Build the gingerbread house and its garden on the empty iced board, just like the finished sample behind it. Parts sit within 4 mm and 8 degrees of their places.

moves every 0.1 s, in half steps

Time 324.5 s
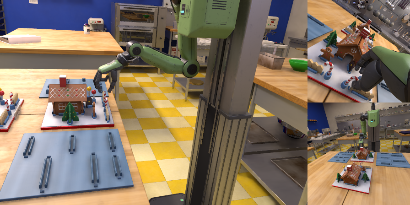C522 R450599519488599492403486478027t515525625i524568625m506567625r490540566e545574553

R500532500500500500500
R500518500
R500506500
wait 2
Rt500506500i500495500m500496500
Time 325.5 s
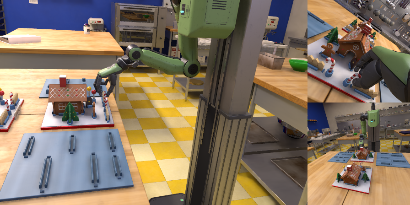C522 R450602519488599493404486477015t515532625i524562625m506563625r490540566e546573554

Rt500505500i500495500m500495500
Rt500506500i500494500m500495500
Rt500506500i500495500m500495500
Rt500506500i500494500m500495500
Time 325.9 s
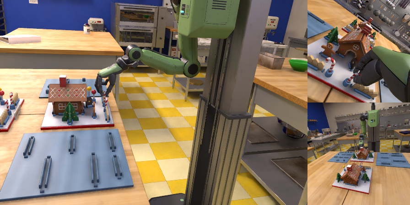C522 R450602519488599493404486477003t515538625i524556626m506557625r490540566e546573554

Rt500501499i500499499m500498500
Rt501507498i499497499m500499499r500500499
Rt501512496i498495498m500497498r500500497
Rt501514496i498494498m500496498
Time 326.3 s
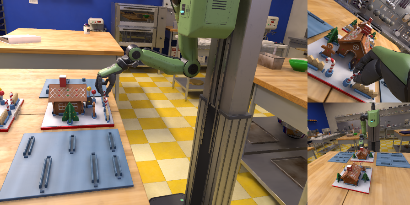C522 R450602519488599493404486477001t515540625i524556626m506556625r490540565e546573554

Ri498493498m500495498r500500497
Ri499493497r500500497
hold
Rr500500497
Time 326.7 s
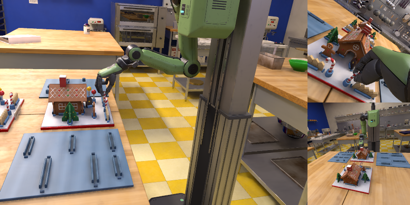C522 R450602519488599493404486477000t515540625i524555626m507556625r490540561e546573554

hold
Rr500501497
Rt501506498i499497499m500497499r500500499
Rt500499500i499500500m500499500r500500502
Rt500498500i500501500m500502500
